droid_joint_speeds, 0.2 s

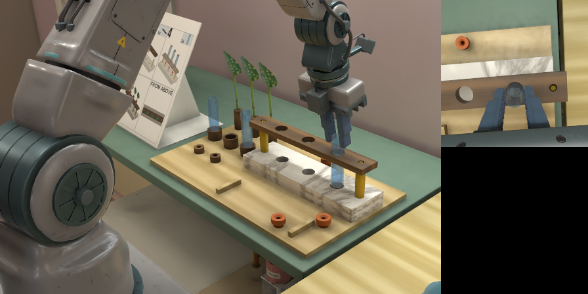R joints -10 37 -3 103 1 29 8, 616 72 141, 21 1 -98, -2 -100 -1, 23. Torso joints 569. Camera -136 -553 624, 55 70 -45, 77 -64 -7

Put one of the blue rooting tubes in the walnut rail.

[0.00, 0.08, 0.00, 0.01, 0.00, -0.09, 0.00, 0.86, 0.000]
